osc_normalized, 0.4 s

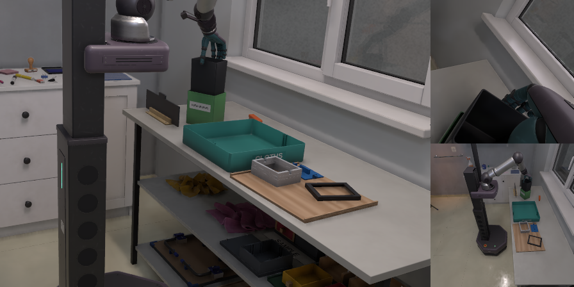R 515 409 271, -4 6 -100, 83 56 0, 87, tips 15 -3 125, 21 99 126, 4 98 125, -13 98 122, -28 96 106. Base. Camera -488 -1629 660, 44 84 -31, 90 -44 7

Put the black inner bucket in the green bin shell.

[0.001, -0.003, -0.451, 0.000, 0.000, 0.000, -0.50, 0.000, 0.000, 0.000, 0.000, 0.000, 0.000, 0.000, 0.000, 0.000, 0.000, 0.000, 0.000, 0.000, 0.000, 0.000, 0.000, 0.000, 0.000]
